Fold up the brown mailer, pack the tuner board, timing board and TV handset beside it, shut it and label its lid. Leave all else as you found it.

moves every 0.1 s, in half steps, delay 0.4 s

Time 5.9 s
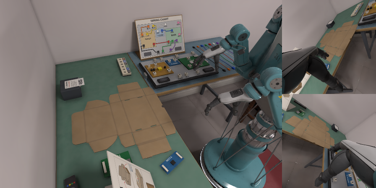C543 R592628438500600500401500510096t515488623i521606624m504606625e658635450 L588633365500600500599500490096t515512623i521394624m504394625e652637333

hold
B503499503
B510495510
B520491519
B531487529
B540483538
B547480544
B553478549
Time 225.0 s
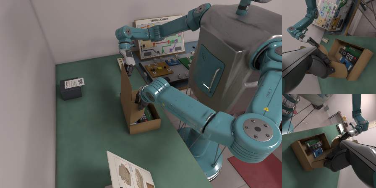C543 R485637433471594482543496410000t514537624i521547625m505556623e531610512 L501637377466594499516505401000t517464623i521451625m505450622e568587302

R523512493486518514500t505524490m500498499 L517514521504484519500
R525516497487510518500 L522518517499492522500t499479492i499517492
R528520504491498525500 L526522516493500525500
R531526508492494531500 L530528514488504529500
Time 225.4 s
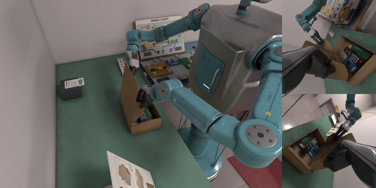C543 R489639431462590480524489404000t515538624i522548625m505555623e539614519 L504638381457590495535512407000t518464623i520451625m505450622e572592301

R533532510491496535500 L535534513488504533500
R535538511489498537500 L537540513489502537500
R535542511488500541500 L535544511488502541500e557566514
R531544510488500541500 L531546510486500541500t499480492i499518491
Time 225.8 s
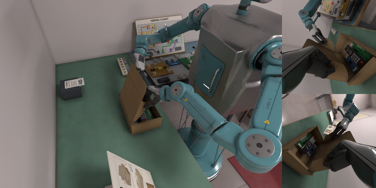C543 R494642432446581474524485404000t516538624i522549625m505554622e549617526 L508642383441580490535514407000t517464623i520451625m505450622e577601302

R527544508489498539500 L527546510487500539500
R524544505489498537500 L521546509489500535500
R520540505490500533500 L517544508490502531500
R516536504492500529500 L513540508490502527500
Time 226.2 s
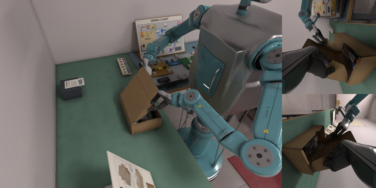C543 R500649434427560469528485405000t516538624i522549625m505554622e564620532 L515649385421560485530515406000t517463623i520450625m505450622e589615304

R510532501493500525500 L509536507491500525500
R508526499495500520500 L507530505493500519500
R506522499496500516500 L505526505494500515500
R504516499498498512500 L503520504495502509500
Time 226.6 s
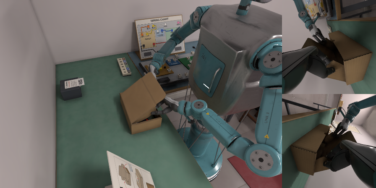C543 R503657435415539465532485406000t516538624i522549625m505554622e572622533 L518656386410539481526515405000t517464623i522451625m505450622e600625309

R502512498497498508500t502524490i497482491 L501514504497502504500
hold
hold
hold
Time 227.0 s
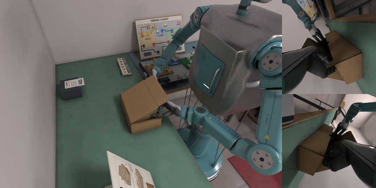C543 R504660435412530465533488406000t517538624i522549625m505553622e574623532 L519660386406527480525514404000t516464623i522451625m505450622e605629313

Rt501512496i498490496 Lt499490497i498509496
Rt500499500i500499500 L499504504t499500500i500501500
Ri500501500m500501500 Lt500501500i500499500m500499500
Rt500498500i500501500m500502500 Lt501501500i501498500m500498500
Rt500499499i501506501m500503500 Lt501501499i500497499m500497500
Rt501499499i501506501m500504500 Lt502501499i501492501m500496500
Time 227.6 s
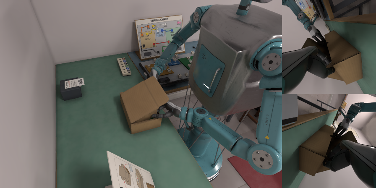C543 R504661435412531465533488406000t516538624i521550626m505553622e574623532 L519661386406526480524514404000t516464623i522451625m505450622e605629313

Rt500494499i501516500m500510501 Lt501507500i501484501m500489502
Rt500491500i500518500m500512502 Lt501510500i500485500m500487503
Rt500491501i499514500m500509503 Lt500510501i499488500
Rt500496501i499508500 Lt500505501m499494502
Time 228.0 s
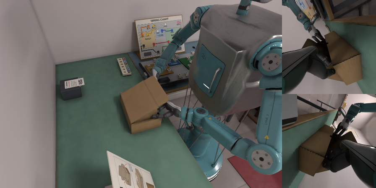C543 R504660435412531464534488407005t516533624i521549625m505556622e574623532 L519661387406527480524514404004t515468624i522450625m505448622e605629313

R500506500t500501501 Lt499499501m499497501
Rt500503500i500501499 Lt499495500
hold
Rm499500500 Lm500499500
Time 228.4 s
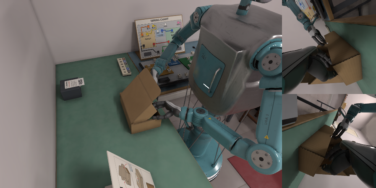C543 R504660435412531464534488407027t516524624i521566626m505567625e574623532 L519661387406527480524514404028t516478624i522434625m505435624e605629313

R500500502496500503500 L502494498499500496500
R501492506502498500500 L504486497496502487500
R515478512506498497500 L518476500496504485500
R538472517505498493500 L541472508498502486500
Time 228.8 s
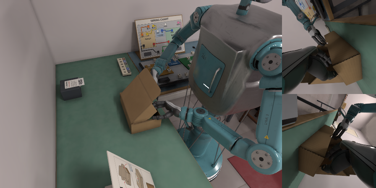C543 R504660435412531464534488407026t516526624i521567625m505568625e574623532 L519661387406527480524514404026t515475624i521433626m504433625e605629313

R550472519503498492500 L553474511502500488500
R546476518501500494500 L549478511503500492500e510490489
R531484512501500496500 L531484506503500496500e507492493
R513494506 L514492502500500498500
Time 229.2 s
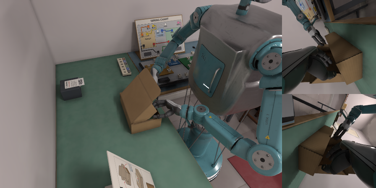C543 R506658437413534465534491407026t516526624i521567625m504568625e577620535 L522658387408534481524510403026t515474624i521433626m504433625e604626309

hold
hold
hold
hold
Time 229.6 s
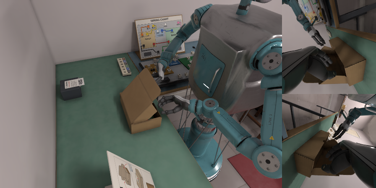C543 R515654440415539465535490407026t516526624i521567625m504568625e582617539 L530654388410539481524510404026t515474624i521433626m504433625e606624307

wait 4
R495492522506500487500t500495500i500505500m500505500 L505496476501500494500t500498500i500502500m500501500
R486486543514500472500t500489500i500511500m500511500 L510490453502498486500t501494499i499505499m500502499
R471484551519498462500t500484500i500516500m500516500e430416539 L507488432503498474500t500498500i500502500m500501500
R457484553520498456500e409400530 L502490424507496463500t500501500i500499500
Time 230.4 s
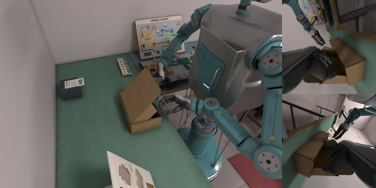C543 R515654440415538464535490407026t516526624i521567625m504568625e582617539 L531654388410539481524510403026t515474624i521433626m504433625e606624307

R441484547518500458500e418422511 L497486433508496453500
R429480531514502468500e441470492 L495478449511498449500t500502500
R424476510510500473500 L497474465513500445500
R419472489507500479500 L497474475514500443500
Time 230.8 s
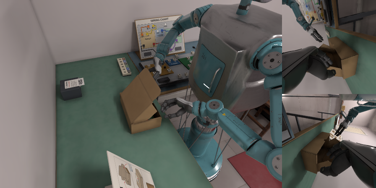C543 R510652450428563470533493406054t515513625i521582625m504582625e569601546 L532652375419555481528508404022t515471624i521435625m504434625e607611297

R417470473507502481500 L494476483514500443500e455432488
R423476455507502481500 L494474487514500443500
R431482442509502479500 L493474489514500443500
R443490426511504477500 L497474492514502443500
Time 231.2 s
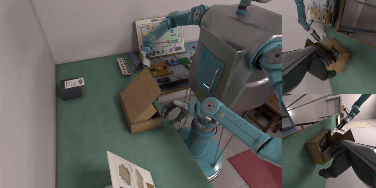C543 R494647454443578476532494405059t516510624i521584625m504584625e557601541 L533648367445583486531504405024t515473624i521433625m504434625e601594290

R456498409511504475500 L499470494516502442500
R473510400509502475500 L516454518517500446500
R486520397509502477500 L536440545516500454500
R495528400509504477500 L537438568514500453500
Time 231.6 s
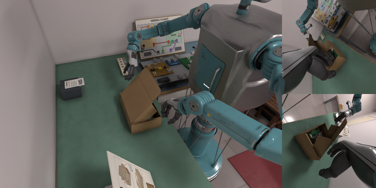C543 R480644442456588482529495405059t515510624i521584625m504584625e540609524 L533643365483598495532501405024t515473624i521433625m504434625e592584290

R499532401509504479500 L523444582517500448500
R499540403509502479500 L496456592517500448500
R496544407509502477500 L475468598516500454500e402512568
R498546425509502481500 L463476598513500461500e407510574
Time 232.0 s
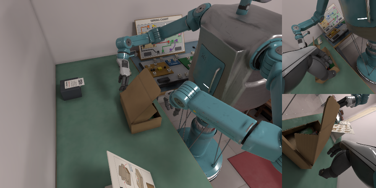C543 R476648421473596489527497404059t515510624i521584625m504584625e527611501 L540632373519598506531500405024t515473624i521433625m504434625e583582293

R499548447506502487500 L457482595510500469500
R501548476 L463488582509498477500
R505544495500500498500 L472492561506498485500
R508530501 L485496534503498492500
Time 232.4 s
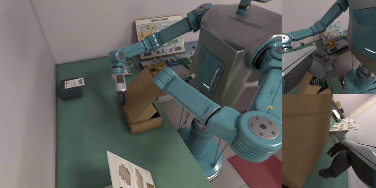C543 R477657402489599496525499403059t515510624i521584625m504584625e522610477 L537623393551585516531500405024t515473624i521433625m504434625e563584306

L494498513
hold
hold
hold
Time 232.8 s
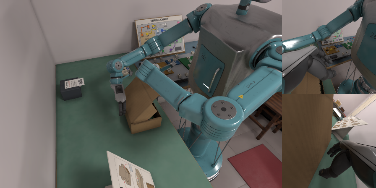C543 R478666399492600497525499403059t515510624i521584625m504584625e523611471 L531621407561576520531500405024t515473624i521433625m504434625e553587319

hold
hold
R498500500
hold
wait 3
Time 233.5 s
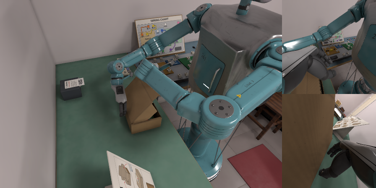C543 R478666399492600497525499403059t515510624i521584625m504584625e523611471 L531621407561577520532500405024t515473624i521433625m504434625e553587319

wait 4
R504502503 L494508497
R506504503 L487516494
R508504503 L485520494
R506500501 L487516494
R504500501 L488512496
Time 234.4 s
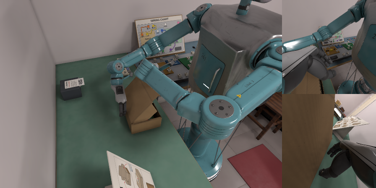C543 R478666399492600497525499403059t515510624i521584625m504584625e523612472 L531622407561577520532500405024t515473624i521433625m504434625e553587319

R502500500 L490510497
L494508497
L496508499
L498512500
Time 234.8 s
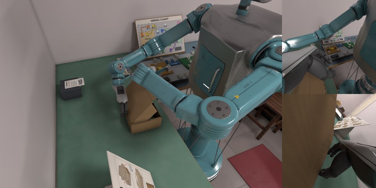C543 R479667399492600497525499403059t515510624i521584625m504584625e524612473 L528625406561577520532500405024t515473624i521433625m504434625e552589320

L502516500
L506520501498500502500
L510524501497500504500
Rt500499500 L510530501497498508500e505500493
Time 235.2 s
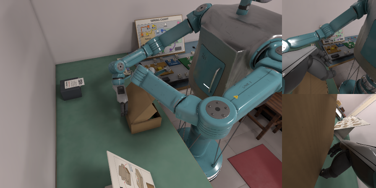C543 R479667399492600497525499403059t515510624i521584625m504584625e524613473 L527627406561577520531500405024t515473624i521433625m505434625e552590321

L508534501495498509500
L508536501492498513500m498500500
L508540501492496515500m498501500
Ri501500501 L502542498492496517500
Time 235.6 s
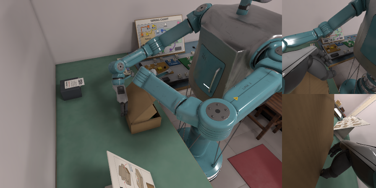C543 R479667399492600497525499403059t515510624i521584625m504584625e524612473 L530631407558579520530501405025t515473624i521433625m505433625e553591320

Rt503499500 L497542496492496517500
L491542493491496519500m498502500
Rt505498500 L485544492489494523500
Rt507498500i502499500 L479546489486492528500m496503499
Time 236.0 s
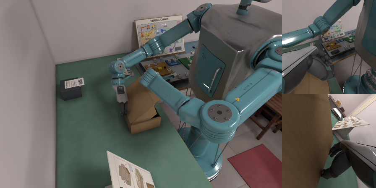C543 R479666399491600497525499403059t512510624i520585625m504584625e524612473 L532638408548586516530501404025t515473624i521433625m505433625e554591318

Rt508497500 L476544487486492532500m496504499
Rt508498500i503499500 L481540489488494533500e499486494
L483536492488496533500
L479534491487496535500
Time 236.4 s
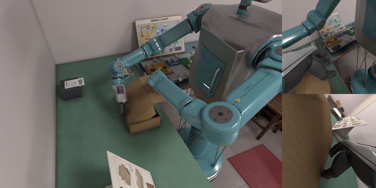C543 R479666399492600497525499403060t512510624i520585626m504584625e524612473 L530646407531595510529501404025t515473624i521433625m505432626e555591317

Ri501499499 L477534491487498535500
L479530493490498533500m499500500
L483520494490498527500
Rt502500501i500501500 L501494494493498519500m499499500
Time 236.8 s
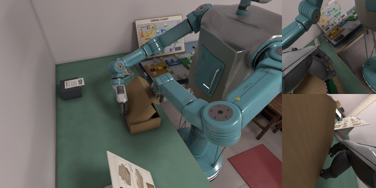C543 R479666399492600497525499403060t517509624i522584626m504584625e523613473 L526654405506600502531500405023t515473624i521433625m503435625e555590316

L519466494496500512500m501499500
Rt501500501 L530456500497500506500m501499500
L531460506
Rt500501500 L525462507
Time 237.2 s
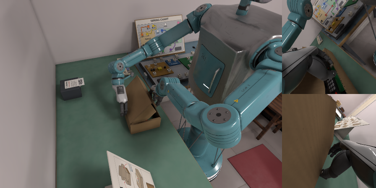C543 R479667399492600497525499403060t517508624i522583625m504584625e523613473 L522657404486599496531500405024t515473624i521433625m502435625e556592316

R500498500t499499500 L519464507m501500500
R496476499t498503499i499497500m500498499 L512476504
R494452499t499508499i499494500m500497499
R500438512t499510499i499493500m500497499
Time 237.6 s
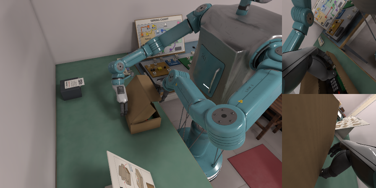C543 R479667399492600497525499403061t517508625i522584625m504584625e523613473 L528648404483598494531500405024t515473624i521433625m503434625e557590314

R510438528500500498500t499498500i500503500m500502501e490482543
R523442539501500496500
R530450544503500494500
R535468537
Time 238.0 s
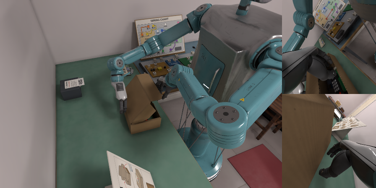C543 R479658400492600497525499403051t516515624i521579625m504582624e522610475 L530645405483598495531500405024t515473624i521433625m504434625e557588314

R533482525
R522494513500500498500
hold
hold
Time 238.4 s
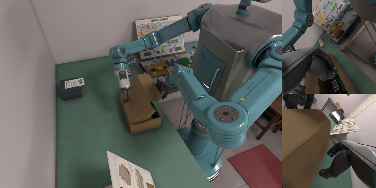C543 R485648408494600498525500403060t515510624i521584625m504584626e522609487 L530645405484598495531500405024t515473624i521433625m504434625e557588314

hold
hold
hold
hold
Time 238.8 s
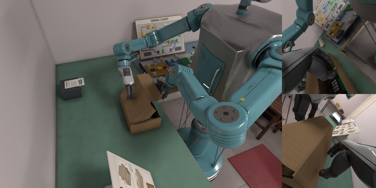C543 R488647410495600498525500403060t515510624i521584625m504584626e523609490 L530645405484598495531500405024t515473624i521433625m504434625e557588314

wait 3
R502504500 L504490499
R504508501500502500500 L506484499500502500500
R508512503 L504496499
R510510503 L498516498
R510510503 L496534497
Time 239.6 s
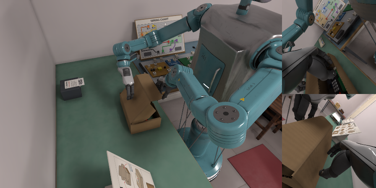C543 R488647410495600498525500403060t515510624i521584625m504584626e523610490 L530644405484598495531500405024t515473624i521433625m504434625e557588314

R510510503 L496544499
R510510503 L494548499
R510510503 L490548497e501518506
R510512503i501500501 L485544494
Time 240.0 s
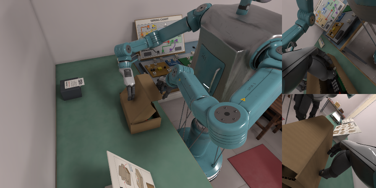C543 R489649410495600498524499403060t515509624i520584625m504584626e524611491 L530647404484598495531500405024t515473624i521433625m504434625e557589313

R510516503t502500500i502500501 L481538493
R512518504 L479532493
R514522504 L479526493
R514524504t504500500i503500500 L483514494
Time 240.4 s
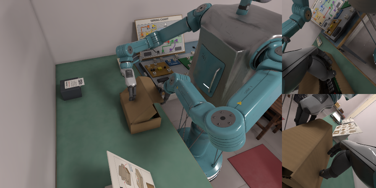C543 R490650411494600498523499403060t513510624i519584625m504584626e524612492 L529657404483598495530500405024t515473624i521433625m504434625e558593314

R513526506i504501500 L486502496m499499501
R515528506t505500500
R515530506t506500501
R512526504i505501501
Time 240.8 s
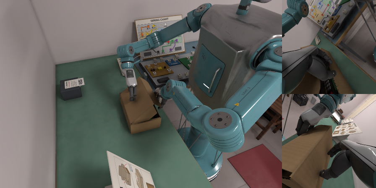C543 R491650411493600497523498403060t512509624i519584625m504584626e525613493 L526662403483598495529500404024t515473624i521433625m505435624e558596315

R514528504t506500501 Lm498497502
R514528504t506500501
R512520504t505500500i504501500
R506512501 Lm499496502
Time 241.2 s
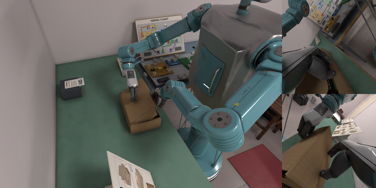C543 R492652411493600497523499403060t513509624i520584625m504584626e526613494 L526662403483598495529500404024t515473624i521433625m505435625e558596315

Ri502500500
R504508501t502500500i501500500
hold
Rt501501500i500499500
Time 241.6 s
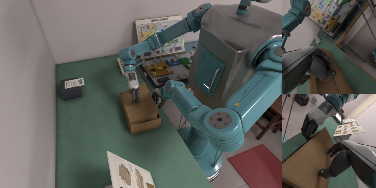C543 R494655412494600498523499403061t517509625i523585626m504584626e527615494 L525662403484599495530500404024t515473624i521433625m504435625e558596315

R504510503t501498500i500503500m500502500 Lm499496501
R506514503t500497500i500503500 L498502498
R508518503i500503500 L502500500m499495501
R508518503i499503500 L506496501m500496502
R506518503t500497500i499504500 L512492504
R506518501 L515486506
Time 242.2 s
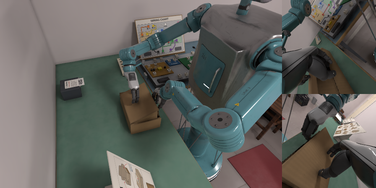C543 R494655412494600498524499403061t517509625i523585626m504585626e527615494 L525662403484599495530500405024t515473624i521433625m504434625e558596315

R504518501 L515482506m501502499
R504518501t500497499 L512476504m501503498
R502518500 L506472501m500503498
R502518500 L502468500
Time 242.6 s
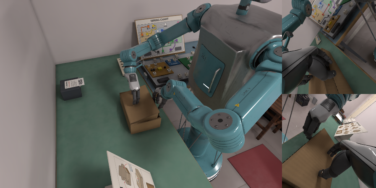C543 R495658412495600498524499403064t516507625i521587626m504586626e528616495 L527661404483598495530500405026t515473624i521433625m503430627e559596315

R502516500t499501500i501501499 L498470500m500501500
R502514500 L492474497
R502512500t499502501 L490482497
Ri500499500m501501500
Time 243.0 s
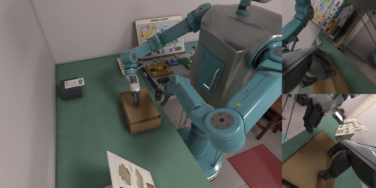C543 R495661412495600498524499403067t516505624i521588626m504586626e529617495 L529656404483598495530500405025t515473624i521433625m504433625e558593314

Rt500502500m501502500 L498498500
Rt500503500
hold
Ri499499501
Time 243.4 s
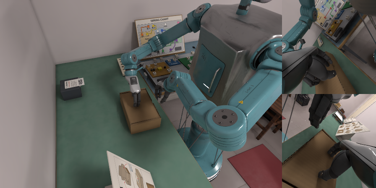C543 R496662412494600498524499403067t515505624i522588625m503586625e529617495 L528651404483598495530500405025t515473624i521433625m504433625e558591314

hold
Rt500504501m501502501
Rm500501501
Ri500499500m500499500
Rt500502500i500499500m499500500
Rt501506500i500496500m500498500
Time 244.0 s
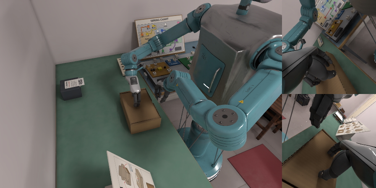C543 R496662412495600498524499403067t515506624i521587626m504588625e529617495 L528651404483598495530500405025t515473624i521433625m504433625e558591314

R500508502t501514499i500492500m500495500 L498500500t500503500i500497500m500497500
R500488502t502525497i500484499m500492499 L492498499t500508500i500492500m500492500
R497464504502500500500t502535493i500477497m500488498 L484496496500502498500t500508500i500492500m500492500
R486450516507494507500t502531491i500477495m500485497 L478492495m500494500
R471454536514486516500t502524492i500481495m500484497 L474492495501504496500
R454472560523478525500t498486505i500504503m500501502 L469490492501504496500
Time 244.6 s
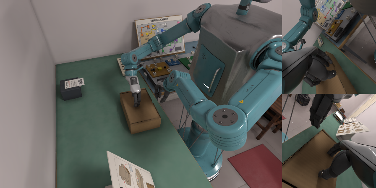C543 R496662413495600498524500403058t515512625i521584626m504585625e529617495 L528651404484598495530500405027t515474624i521432625m504432625e558590314

R439490579528470532500i500510504m500500503 L463488491503504494500
R434500586532468535500m500501503 L457486490503506494500e489472507
R436504584534468535500 L457484490501506494500
R460504555521480523500m500498500 L473490492
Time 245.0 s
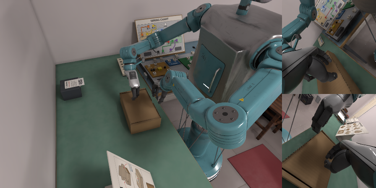C543 R491653418486599505530509405001t518547616i521558621m504568622e525611497 L523649403486599495528499404041t515481624i521425626m504425625e556587314

R485502520
hold
L500500500
R495502505502498502500 L496500499
